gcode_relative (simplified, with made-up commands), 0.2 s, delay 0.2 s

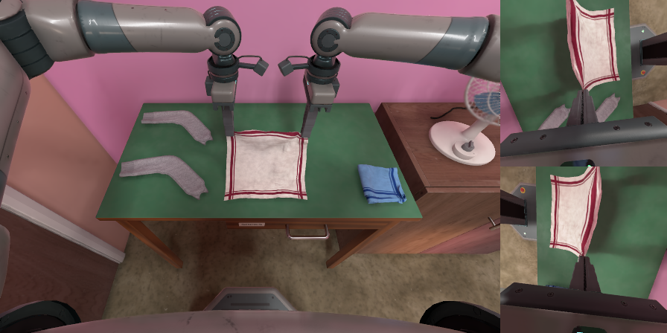R 580 -158 244, -6 0 -100, 100 -3 -6, 2. L 585 58 244, -6 0 -100, -100 3 6, 2. Base. Head 0 54. Camera 130 -1 709, 58 0 -82, 0 -100 0

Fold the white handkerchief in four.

T1 G91 G1 X34.2 Y-0.9 Z-7.4 A0.0 B0.0 C0.0 S3.4
T2 G91 G1 X33.1 Y-0.6 Z-6.5 A0.0 B0.0 C0.0 S2.5
